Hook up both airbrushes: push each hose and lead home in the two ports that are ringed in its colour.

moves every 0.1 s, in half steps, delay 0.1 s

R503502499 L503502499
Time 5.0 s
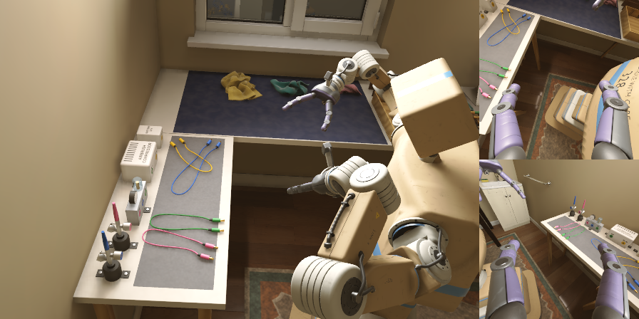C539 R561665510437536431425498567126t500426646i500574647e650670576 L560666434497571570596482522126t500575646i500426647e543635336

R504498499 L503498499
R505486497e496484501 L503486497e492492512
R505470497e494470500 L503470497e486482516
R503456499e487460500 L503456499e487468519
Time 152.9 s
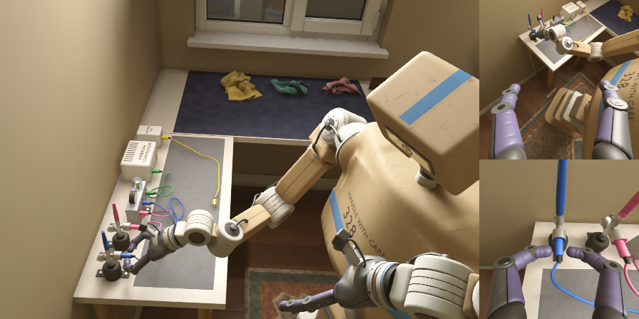C539 R437717410418557503504500600020t500482630i500518631e535699446 L539640348459571557569482571126t500575646i500426647e570615261

Re461472561
Re466468552
Re468468546
Re472468539
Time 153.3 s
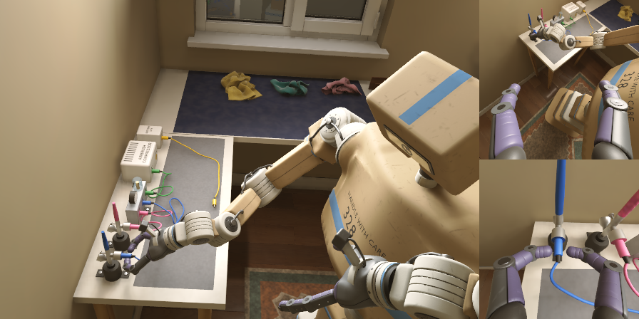C539 R437717411418557504504499600020t500482630i500518631e526693459 L539640348459571557569482571126t500575646i500426647e570615261

Re475468532
Rt500496500i500504500e479470525
R508496501498498499500
R516490503499496497500i500503500
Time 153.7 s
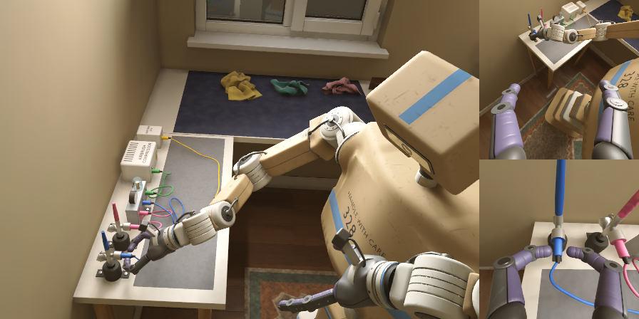C539 R437717411418557503504499600021t500481630i500519631e520686467 L539640348459571557569482571126t500575646i500426647e570615261

R528480503499492497500
R539470504500486500500
R548466514500482500500
R553470524501478498500
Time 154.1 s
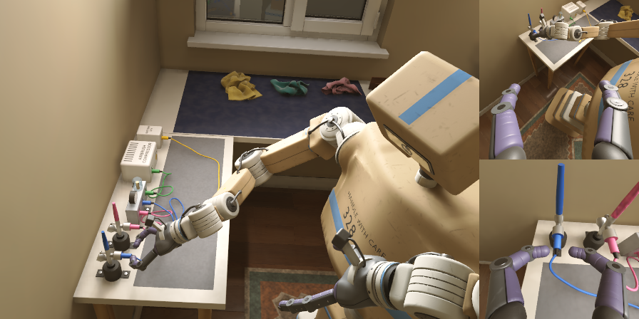C539 R443712411418558498497500600027t500478630i500522631e523687472 L539640348459571557569482571126t500575646i500426647e570615261

R551482536501476498500e584558521
R546494547500476500500e601570495
R537500552499476502500e605574457
R535510560499476502500e589564422
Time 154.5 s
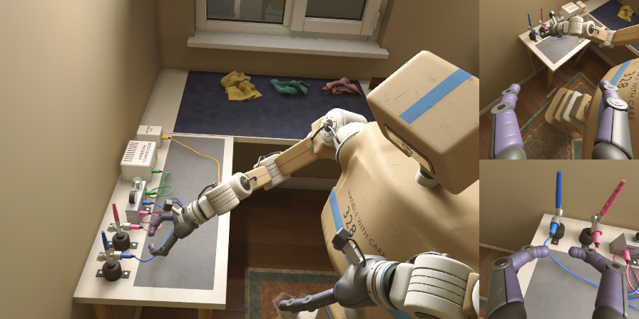C539 R453708417420558484480500598027t500478630i500522631e539698476 L539640348459571557569482571126t500575646i500426647e570615261

R535520566502478501500e551534441
R537526567503478499500e516502509
R542528577501472496500e512476586
R548532592501466496500e530452640
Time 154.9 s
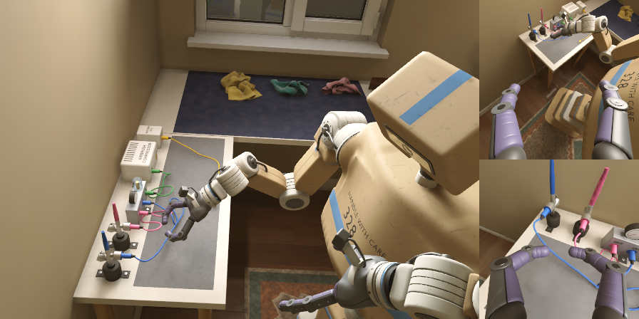C539 R461710430424558471464499593027t500478630i500522631e554707469 L539640348459571557569482571126t500575646i500426647e570615261

R552530597501462496500e545438645
R554528598501458498500e547438619
R553526595501460498500e542432596
R553526595501460498500e531428584
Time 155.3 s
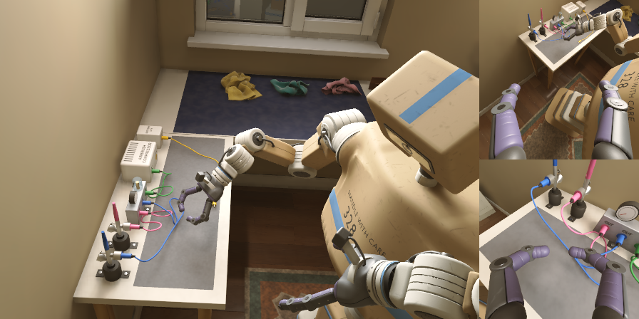C539 R472716449436560452440499580027t500478630i500522631e565697495 L539640348459571557569482571126t500575646i500426647e570615261

R553524595501460498500e520418580
R552524593501460498500e505412573
R551526588500462500500e488408563
R548526583500462500500
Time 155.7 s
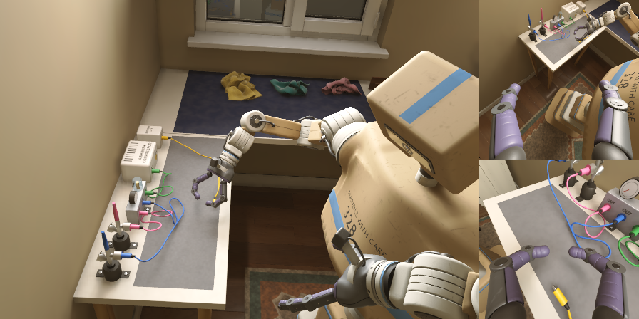C539 R484722469453561436419500559027t500478630i500522631e570680512 L539640348459571557569482571126t500575646i500426647e570615261

R539524568501468498500
R529522547501476498500
R517516525501486498500
R509512511502492501500
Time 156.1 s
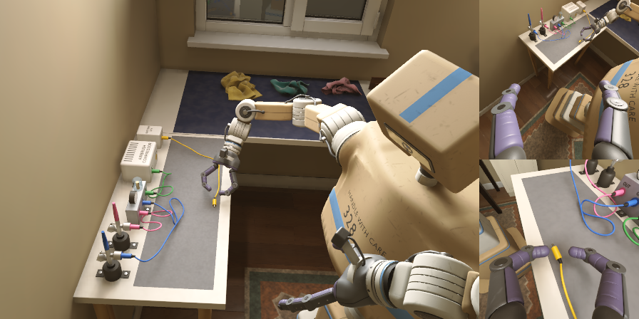C539 R492727484469561427408500539027t500478630i500522631e563666519 L539640348459571557569482571126t500575646i500426647e570615261

hold
hold
hold
hold
hold
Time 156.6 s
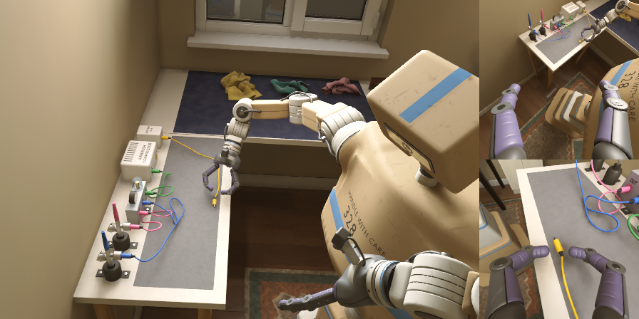C539 R493728485471561426407500536027t500478630i500522631e561664519 L539640348459571557569482571126t500575646i500426647e570615261

hold
hold
R501500496
R502500494
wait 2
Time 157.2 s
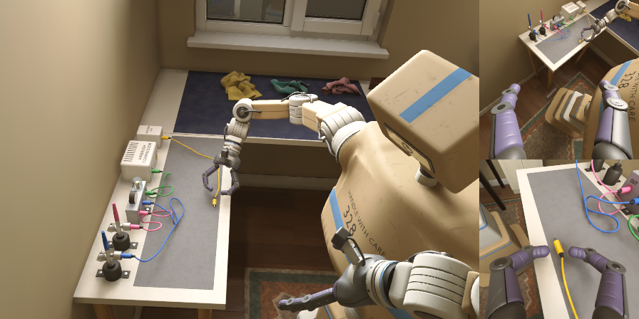C539 R493728485471561426407500536027t500478630i500522631e561665519 L539640348459571557569482571126t500575646i500426647e570615261

hold
R499512491498502499500
R495522484498504499500
R494532481500506500500
R495536484
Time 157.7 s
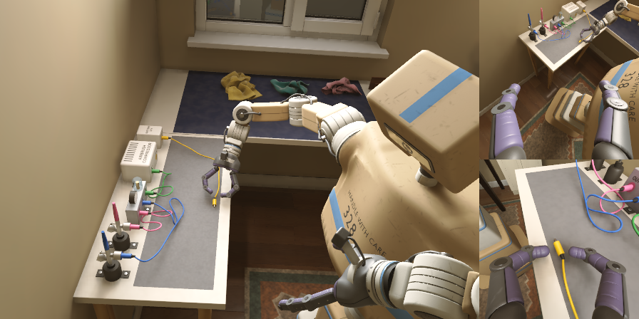C539 R493730483471561426407501537027t500478630i500522631e561667519 L539640348459571557569482571126t500575646i500426647e570615261

R497530491500504500500
R499522497t500507500i500495500
R502514501
Ri500495500
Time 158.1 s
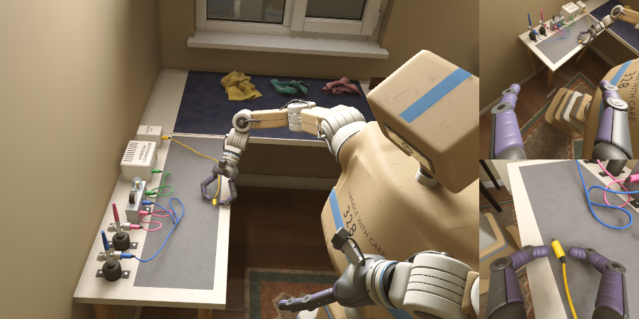C539 R492736481469561427408501540026t500479630i500521631e561670517 L539640348459571557569482571126t500575646i500426647e570615261

R504508499i500495500
Ri500495500
Rt500501500
Rt500497501i500496501
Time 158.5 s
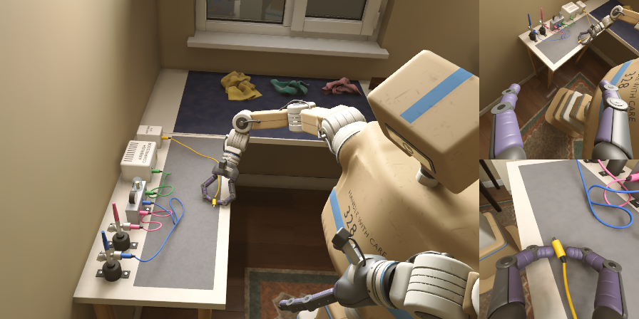C539 R492736481468561427408500540015t500484629i500516630e561670517 L539640348459571557569482571126t500575646i500426647e570615261

Ri500496501
Ri500496501
Ri500495501
Rt500503499i500495498
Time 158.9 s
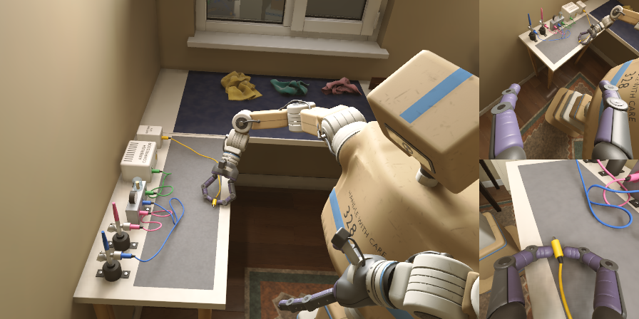C539 R491736481468561427408500540013t500483629i500512630e560670517 L539640348459571557569482571126t500575646i500426647e570615261

Rt500511494i500485490
Rt500518489i500476481
Rt500519488i500475480
Rt500520488i500474481
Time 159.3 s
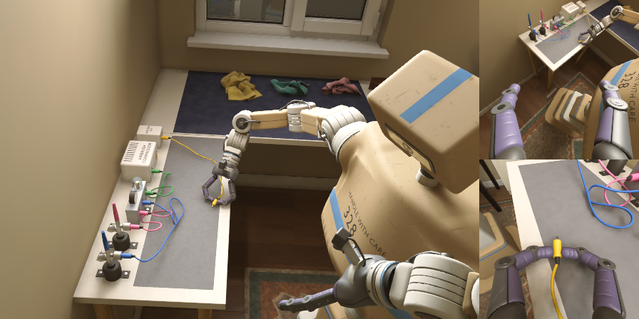C539 R492737481468561427408500540008t500485628i500509629e561671517 L539640348459571557569482571126t500575646i500426647e570615261

hold
Ri500473480
R500506500i500473479
R499500502500502500500
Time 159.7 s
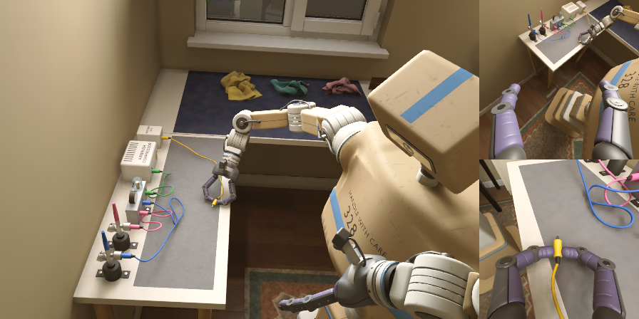C539 R492736481469561427408501540007t500486629i500510629e561670517 L539640348459571557569482571126t500575646i500426647e570615261

R496492507500508500500
R486482518500520500500
R474476534502530501500t500516489i500476483
R457480553501540503500t500513492i500481488
